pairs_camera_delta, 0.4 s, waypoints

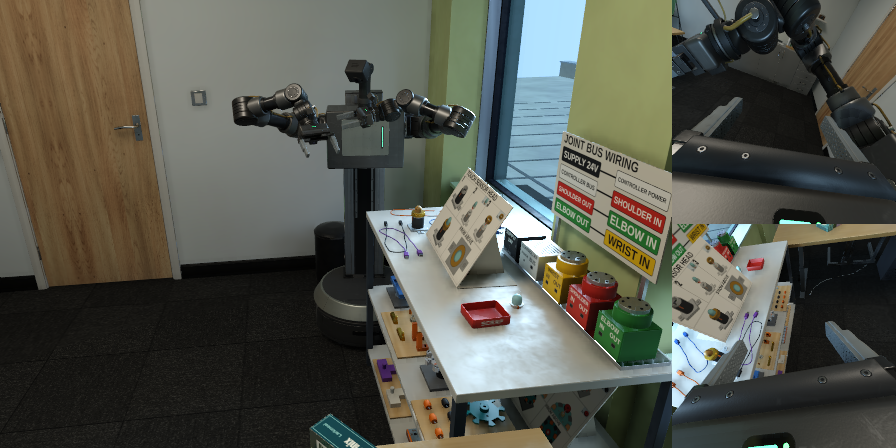R -50 -269 1912, 35 81 -48, -91 17 -37, 110. L 25 -423 2128, -97 24 -4, -16 -48 86, 110. Base. Camera 1601, -2 -93 -38

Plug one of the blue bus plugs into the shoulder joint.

R: position x=+0 y=+0 z=+0 | L: position x=+0 y=+0 z=+0 | base forward=+0 left=+0 turn_left=+12.9
